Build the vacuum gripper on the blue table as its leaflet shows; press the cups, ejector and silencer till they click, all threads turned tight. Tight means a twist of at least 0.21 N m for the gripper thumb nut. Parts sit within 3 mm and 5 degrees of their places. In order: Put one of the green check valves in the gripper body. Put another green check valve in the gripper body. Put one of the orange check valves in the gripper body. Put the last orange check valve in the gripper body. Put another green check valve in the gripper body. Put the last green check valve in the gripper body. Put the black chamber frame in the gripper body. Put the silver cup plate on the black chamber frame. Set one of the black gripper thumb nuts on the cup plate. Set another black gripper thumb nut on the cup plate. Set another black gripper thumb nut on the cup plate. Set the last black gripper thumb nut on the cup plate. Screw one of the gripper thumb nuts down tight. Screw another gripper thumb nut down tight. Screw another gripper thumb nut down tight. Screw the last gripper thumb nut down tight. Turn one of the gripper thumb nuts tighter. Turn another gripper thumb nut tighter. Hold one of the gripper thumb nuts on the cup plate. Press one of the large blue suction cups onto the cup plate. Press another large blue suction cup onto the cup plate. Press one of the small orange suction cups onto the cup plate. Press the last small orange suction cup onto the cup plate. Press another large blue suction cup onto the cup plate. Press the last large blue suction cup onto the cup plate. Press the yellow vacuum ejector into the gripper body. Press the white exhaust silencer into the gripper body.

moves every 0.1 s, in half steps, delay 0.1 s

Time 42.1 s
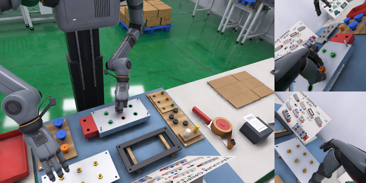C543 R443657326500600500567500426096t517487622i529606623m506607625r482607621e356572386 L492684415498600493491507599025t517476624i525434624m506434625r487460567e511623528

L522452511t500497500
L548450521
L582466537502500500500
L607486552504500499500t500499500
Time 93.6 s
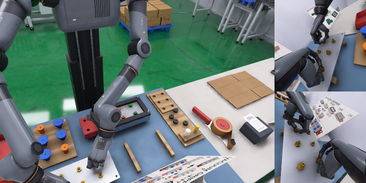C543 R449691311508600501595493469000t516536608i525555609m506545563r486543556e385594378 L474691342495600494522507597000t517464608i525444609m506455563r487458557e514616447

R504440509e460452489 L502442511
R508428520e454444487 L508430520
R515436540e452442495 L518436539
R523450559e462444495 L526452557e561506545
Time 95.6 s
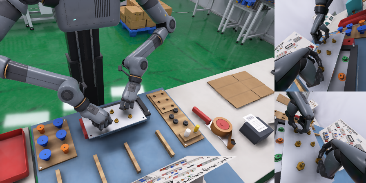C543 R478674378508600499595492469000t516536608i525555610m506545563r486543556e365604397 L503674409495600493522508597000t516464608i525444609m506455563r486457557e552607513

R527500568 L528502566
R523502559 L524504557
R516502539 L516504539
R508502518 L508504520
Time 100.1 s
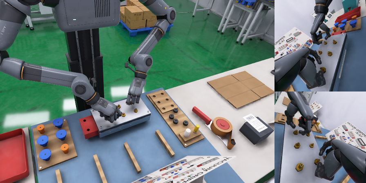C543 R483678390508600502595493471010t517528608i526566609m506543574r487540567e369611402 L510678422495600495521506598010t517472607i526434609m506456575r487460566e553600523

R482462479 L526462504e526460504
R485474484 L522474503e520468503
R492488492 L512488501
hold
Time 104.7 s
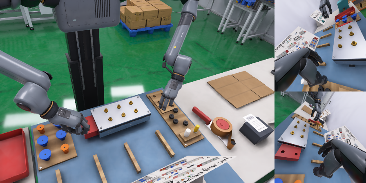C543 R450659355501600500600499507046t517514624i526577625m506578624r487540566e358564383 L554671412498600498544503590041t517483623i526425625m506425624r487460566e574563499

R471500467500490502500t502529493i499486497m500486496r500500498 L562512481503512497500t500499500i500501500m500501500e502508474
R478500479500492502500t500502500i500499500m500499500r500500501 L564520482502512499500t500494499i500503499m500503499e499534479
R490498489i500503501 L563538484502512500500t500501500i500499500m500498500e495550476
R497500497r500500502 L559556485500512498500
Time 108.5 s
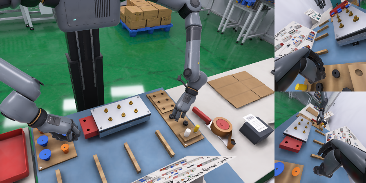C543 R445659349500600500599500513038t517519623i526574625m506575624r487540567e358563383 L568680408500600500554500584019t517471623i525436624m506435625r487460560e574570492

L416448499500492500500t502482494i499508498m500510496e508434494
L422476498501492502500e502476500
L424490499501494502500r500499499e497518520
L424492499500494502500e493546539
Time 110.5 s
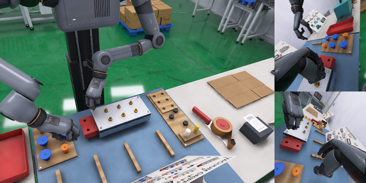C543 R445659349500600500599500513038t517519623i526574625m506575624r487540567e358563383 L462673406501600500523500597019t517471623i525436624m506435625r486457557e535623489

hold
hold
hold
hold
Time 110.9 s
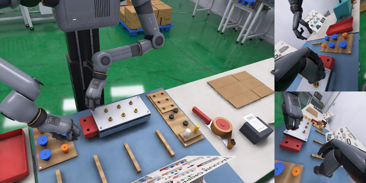C543 R445659349500600500599500513038t517519623i526574625m506575624r487540567e358563383 L462673406500600500523500597019t517471623i525436624m506435625r486457557e535623489

hold
L495510503
L491518504
L493520503
L496518501
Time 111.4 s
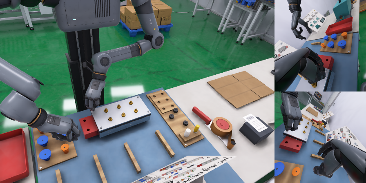C543 R445659349500600500599500513038t517519623i526574625m506575624r487540567e358563383 L461675407500600500523500597019t517471623i525436624m506435625r486457557e534624490

L498514500
L500510500
L501508502
hold
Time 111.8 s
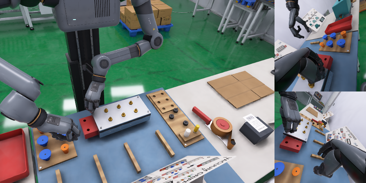C543 R445659349500600500599500513038t517519623i526574625m506575624r487540567e358563383 L460678407500600500523500597019t517471623i525436624m506435625r486457557e534624490

hold
hold
hold
hold
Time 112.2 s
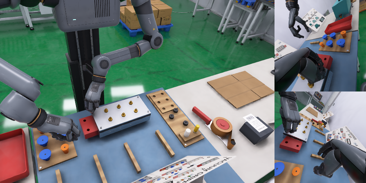C543 R445659349500600500599500513038t517519623i526574625m506575624r487540567e358563383 L460678407500600500523500597019t516471623i525436624m506435625r486457557e534624490

hold
L500504500
L500506500t501487496i500506498m500508497
Lt500496499i500502499m500503499
Lt500501500i500499500m500499500
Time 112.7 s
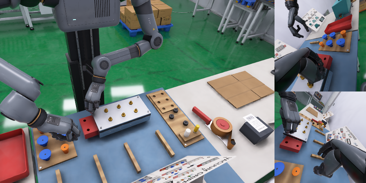C543 R445659349500600500599500513038t517519623i526574625m506575624r487540567e358563383 L460679406500600500523500597019t516471623i525435624m506434625r486457557e533624490

Lt500501500i500499500m500499500
Lt500502500i500498500m500498500
Lt500502500i500498500m500498500
Lt500506500i501494500m500495500r500501502
Lt500508500i501492500m500492499r500501505
Li501494500m500494499r500503507
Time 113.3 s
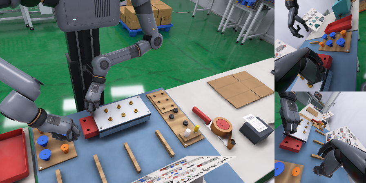C543 R445659349500600500599500513038t517519623i526574625m506575624r487540567e358563383 L460679407500600500523500597032t516477623i526429624m506428625r487458558e533624490

Lm500497500r500502507
hold
Lr500500503
hold
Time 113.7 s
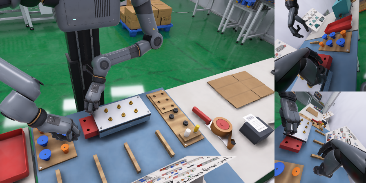C543 R445659349500600500599500513038t517519623i526574625m506575624r487540567e358563383 L460679407500600500523500597039t516481623i526426624m506425625r487460566e533624490

hold
L500484500
L502468500
L516462502
L536464504500498500500e533484508
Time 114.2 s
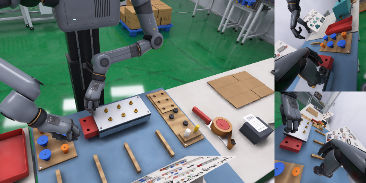C543 R445659349500600500599500513038t517519623i526574625m506575624r487540567e358563383 L462674407500600500523500597039t516481623i526426624m506425625r487460566e535624490

L570476506e554468523
L603488509500498500500e569454541
L622496512500496500500e575440550
L626500513
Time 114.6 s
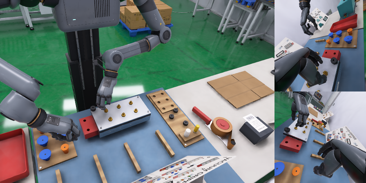C543 R445659349500600500599500513038t517519623i526574625m506575624r487540567e358563383 L482670408500600500521500598039t516481623i526426624m506425625r487460566e549614497

L629500511500496500500
L629500511
L627500511500498500500
L627500509500496500500
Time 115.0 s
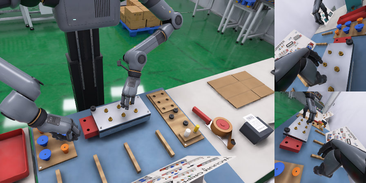C543 R445659349500600500599500513038t517519623i526574625m506575624r487540567e358563383 L509670411500600500519500598039t516481623i526426624m506425625r487460566e561598508

L629502509e540416524
L629502511500496500500
L629500511
L627502511500496500500
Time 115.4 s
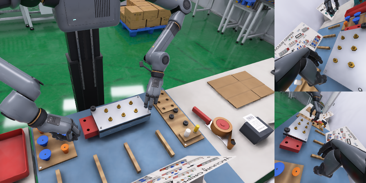C543 R445659350500600500599500513038t517519623i526574625m506575624r487540567e358563383 L537670413500600500516501599039t516481623i526426624m506425625r487460566e568581512

L627512511
L623524510
L605546508500498500500
L581564506500496498500
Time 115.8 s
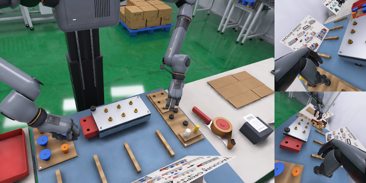C543 R445659350500600500599500513038t517519623i526574625m506575624r487540567e358563383 L563676415499600499515501599039t516481623i526426624m506425625r487460566e571572509

L544570504
L516562502
L501542502
L498520501500500500500
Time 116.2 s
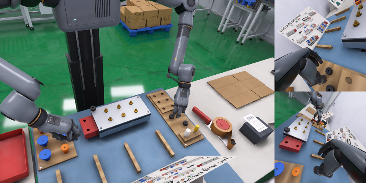C543 R445659349500600500599500513038t517519623i526574625m506575624r487540567e358563383 L569689416500600500513500599039t516481623i526426624m506425625r487460566e570580505

L498508500
hold
hold
L500500500
L500500500
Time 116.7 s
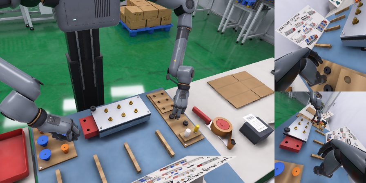C543 R445659349500600500599500513038t517519623i526574625m506575624r487540567e358563383 L569690416500600500513500599039t516481623i526426624m506425625r487460566e570581504

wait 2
L494514499
L488530499
L485536501
L489532502500500498500t500498500i500502500m500503500
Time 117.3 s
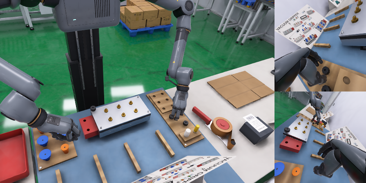C543 R445659349500600500599500513038t517519623i526574625m506575624r487540567e358563383 L567694416500600500514500599039t516481623i526426624m506425625r487460566e568586504

L494520501t500495500i500504500m500505500
L498510501m500505500
Lt500496500i500504500m500505500
Lt500497500i500504500m500505500
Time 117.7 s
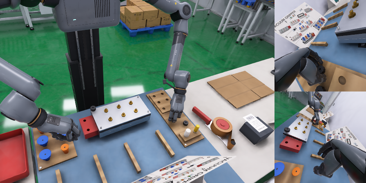C543 R445659350500600500599500513038t517519623i526574625m506575624r487540567e358563383 L566698416500600500514500599031t516477623i526429624m506430625r487460566e567589504

Lt500497500i500504500m500505500
Lt500497500i500504500m500505500
L498500500t500496500i500504500m500505500
Lt500499500i500504500m500503500
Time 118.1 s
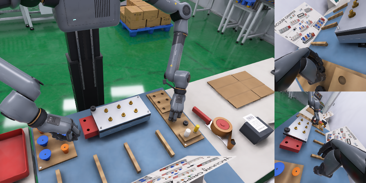C543 R445659349500600500599500513038t517519623i526574625m506575624r487540567e358563383 L566698416500600500514500599023t517474623i525434624m506435625r487460566e567589504

Lt500501500i500504500m500500499
Li500502500
Lt501492498i500502499m500505498
Lt502483496i500504498m500508497r500500497
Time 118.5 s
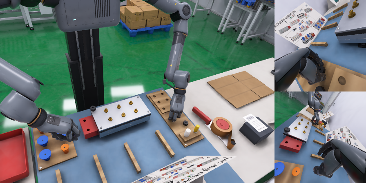C543 R445659349500600500599500513038t517519623i526574625m506575624r487540567e358563383 L566698416500600500514500599023t516476624i525437625m506436624r487460566e567589504

L500498500t501488498i500503499m500506499
L500484500t501489498i500504499r500500497
L500464500t501488497i500505499m500507498r500500497
L498432500t501487497i500506498m500508497r500500497
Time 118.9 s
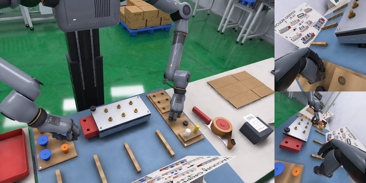C543 R445659349500600500599500513038t517519623i526574625m506575624r487540567e358563383 L566696416500600500514500599020t517472623i525436624m506436625r487460563e568587505

L490406498i499507499m500509497
L466402488t501486496i499507498r500500497
L438412475t501484495i499508498m500510496
L412436465t501482494i499508497r500499497e502494499
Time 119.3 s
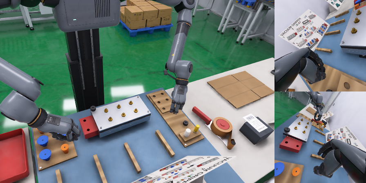C543 R445659350500600500599500513038t517519623i526574625m506575624r487540567e358563383 L561677414501600500513500599019t517472623i525437625m506437625r487460560e570576509

L393460459t502481494m500511495
L383482454i499508497
L381494454r500499499
L381498454
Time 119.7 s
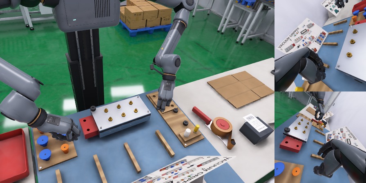C543 R445659349500600500599500513038t517519623i526574625m506575624r487540567e358563383 L538669405500600500514500599018t517472623i525437624m506437625r487459557e568586505

L381498454
L381500454e465574440
L381500454e458570433
L381498454e448566431
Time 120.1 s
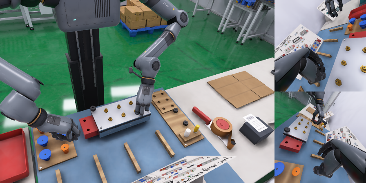C543 R445659350500600500599500513038t517519623i526574625m506575624r487540567e358563383 L512669395500600500514500599018t517472623i525437624m506437625r487458557e560603492

L381500454e441562429
L383500456e435554427
L391502458e434546431
L412508465e443534446
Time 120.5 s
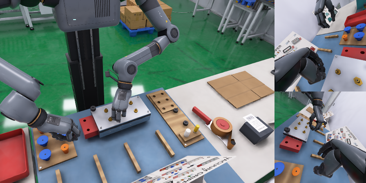C543 R445659349500600500599500513038t517519623i526574625m506575624r487540567e358563383 L487670385501600500514500599018t517472623i525437624m506437625r487458557e546614476

L438514477e455522463
L466514488e473512482
L486512497
L498508500
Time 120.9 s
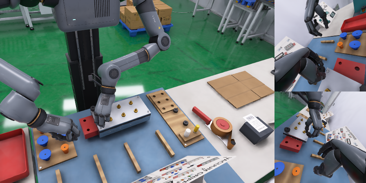C543 R445659349500600500599500513038t517519623i526574625m506575624r487540567e358563383 L475672381501600500514499599018t517472623i525437624m506437625r487458557e540618471

L500504500500500502500
hold
hold
hold
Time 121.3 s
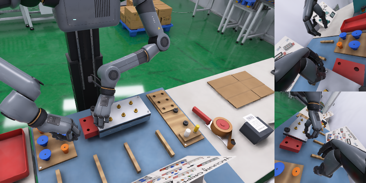C543 R445659349500600500599500513038t517519623i526574625m506575624r487540567e358563383 L475673381500600500514500599018t517472623i525437624m506437625r487458557e539618471

Lt501481495m500511495r500499500
hold
hold
L496508499
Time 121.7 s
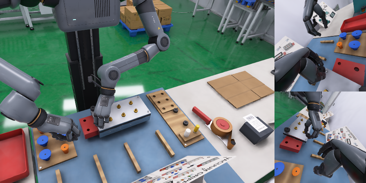C543 R445659349500600500599500513038t517519623i526574625m506575624r487540567e358563383 L475673381500600500514500599018t517472623i525437624m506438624r486457557e540618471

L492518498
L492520498
L496518499
L500514500
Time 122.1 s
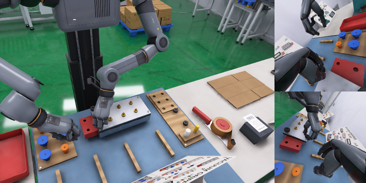C543 R445659349500600500599500513038t517519623i526574625m506575624r487540567e358563383 L474677380500600500514500599018t516472623i525437624m506438624r486457557e538619471

L500510502
L501510502
hold
hold
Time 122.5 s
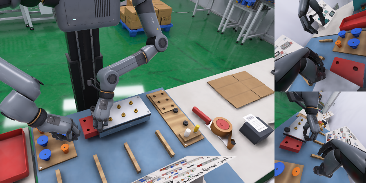C543 R445659349500600500599500513038t517519623i526574625m506575624r487540567e358563383 L474679380500600500514500599018t516472623i525437624m506438624r486457557e537619471

hold
hold
hold
hold
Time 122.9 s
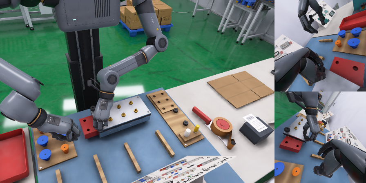C543 R445659349500600500599500513038t517519623i526574625m506575624r487540567e358563383 L474679380500600500514500599018t516472624i525437624m506438624r486457557e537619471

L500502500
L500504500t501485496i500505499m500509497
Lt500495499i500502500m500503499
Lt500501500i500499500m500499500
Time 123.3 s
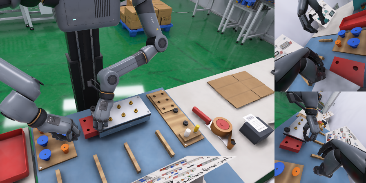C543 R445659349500600500599500513038t517519623i526574625m506575624r487540567e358563383 L474679380500600500514500599019t516472624i525436624m506437625r486457557e537619471

Lt500502500
Lt500502500i500498500m500499500
L500500502t500502500i500498500m500498500
Lt500505500i501494500m500493500r500501501
Lt500507500i501491500m500489499r500501505
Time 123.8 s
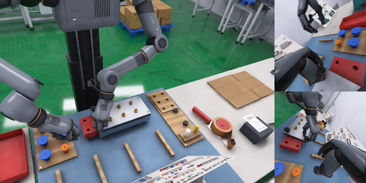C543 R445659349500600500599500513038t517519623i526574625m506575624r487540567e358563383 L474679380500600500514500599026t516476624i525433624m506433625r486457557e537620471

Lt501505500i501493500m500490499r500503507
Lm500495500r500502507
Lm500500501r500501505
Li500499500r500500503
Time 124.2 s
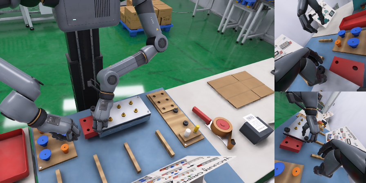C543 R445659349500600500599500513038t517519623i526574625m506575624r487540567e358563383 L474679380500600500514500599039t517481624i526426624m506424625r487460565e537620471

Lm500501500
Lr500500501
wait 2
L500482500
L501466502
L517460508
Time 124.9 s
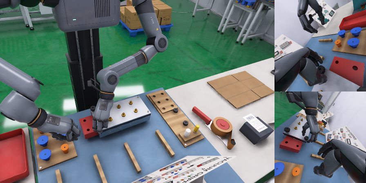C543 R445659349500600500599500513038t517519623i526574625m506575624r487540567e358563383 L474677380500600500514500599039t517481624i526426624m506425625r487460566e538619471

L537462517500498500500
L568474532500494500500e552476543
L598490547500492500500e563466566
L616498556500492500500e565458581
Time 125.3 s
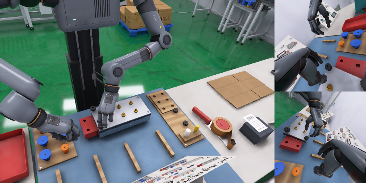C543 R445659349500600500599500513038t517519623i526574625m506575624r487540567e358563383 L485670385500600500511500599039t517481624i526426624m506425625r487460566e548614480

L620500557500492500500e560450586
L620500557500490500500e554442584
L618500556500490500500
L618502556502492499500
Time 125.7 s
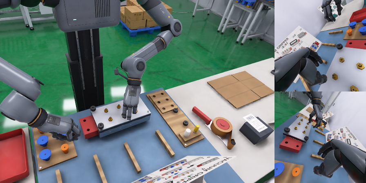C543 R445659350500600500599500513038t517519623i526574625m506575624r487540567e358563383 L511670397500600499504501600039t517481624i526426624m506425625r487460566e560602499

L618502556502492499500
L619500554500492500500
L618500556500490500500
L618502556500490500500
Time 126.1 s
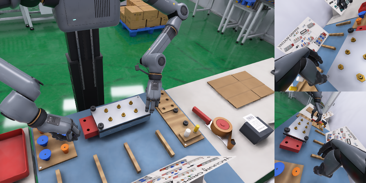C543 R445659349500600500599500513038t517519623i526574625m506575624r487540567e358563383 L536670409500600500498500600039t517481624i526426624m506425625r487460566e566586513

L618504556500492500500e512424536
L620510557500492500500
L615522553500492498500
L600544546500492498500
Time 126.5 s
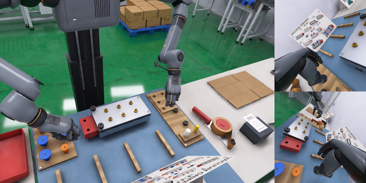C543 R445659350500600500599500513038t517519623i526574625m506575624r487540567e358563383 L562671422500600499492501600039t517481624i526426624m506425625r487460566e567573520

L582564537500494500500
L546570523500496500500
L519566508
L502546500
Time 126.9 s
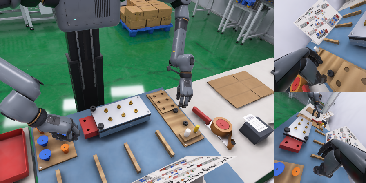C543 R445659350500600500599500513038t517519623i526574625m506575624r487540567e358563383 L576685428500600499488501599039t517481624i526426624m506425625r487460566e565581520

L498522500
L498508500
L500504500
hold
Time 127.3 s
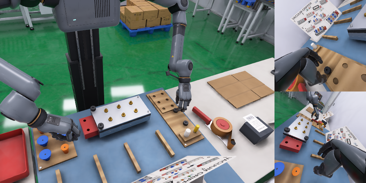C543 R445659349500600500599500513038t517519623i526574625m506575624r487540567e358563383 L576690428500600500488501599039t517481624i526426624m506425625r487460566e564584519

hold
hold
hold
hold
L492514498502498500500
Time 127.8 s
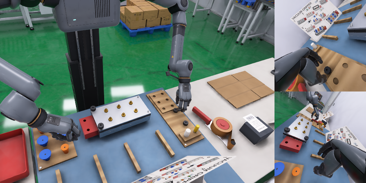C543 R445659349500600500599500513038t517519623i526574625m506575624r487540567e358563383 L576690428501600500488501599039t517481624i526426624m506425625r487460566e564584519

L486530497
L486536497
L490534498t500497500i500502500m500503500
L492522498t500495500i500504500m500505500
